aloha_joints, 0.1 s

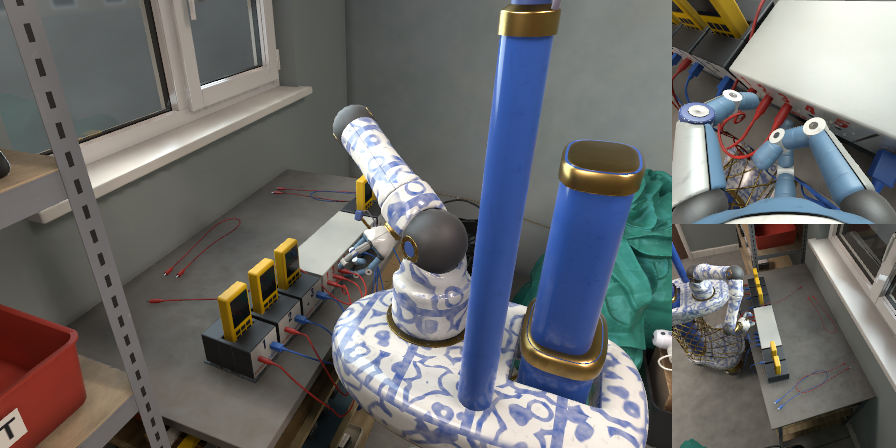R joints 35 64 -41 113 83 93 -36, 355 -237 815, 61 56 -56, 12 -76 -63, 36, tips 0 -40 142, -18 -10 95, -13 11 147. Torso joints 529. Base. Camera -125 697 1501, 42 -78 -47, -89 -46 -4
[0.616, 1.124, -0.707, 1.974, 1.457, 1.615, -0.627, 0.25, 0.000, -0.040, 0.142, -0.018, -0.010, 0.095, -0.013, 0.011, 0.147, 0.529, 0.000, 0.000, 0.000]

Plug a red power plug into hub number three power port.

[0.615, 1.123, -0.707, 1.974, 1.457, 1.616, -0.627, 0.14, 0.000, -0.039, 0.143, -0.018, -0.010, 0.095, -0.005, 0.007, 0.144, 0.529, 0.000, 0.000, 0.000]
